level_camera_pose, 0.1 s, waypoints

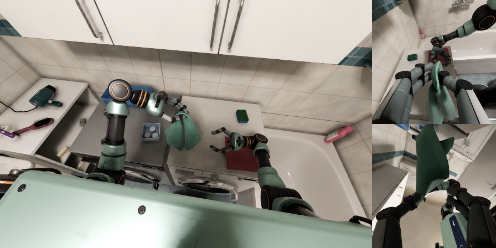R 137 605 292, -99 -14 -1, -5 45 -89, 50, tips 0 -34 145, 12 32 146, -12 33 147. L -12 436 324, 85 53 -1, -14 20 -97, 0, tips 0 6 146, 12 -8 148, -12 -8 147. Base. Head 9 57. Camera 1640, 0 84 54, 100 0 0
R534651323401486499495545411050t500500500i500500500m500500500 L497609331585553499486520403000t500500500i500500500m500500500 B500500500 E500500

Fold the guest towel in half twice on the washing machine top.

R530652323405470496506495400050 L497609331584554498486520403000t500471481i500525486m500524487 E499500
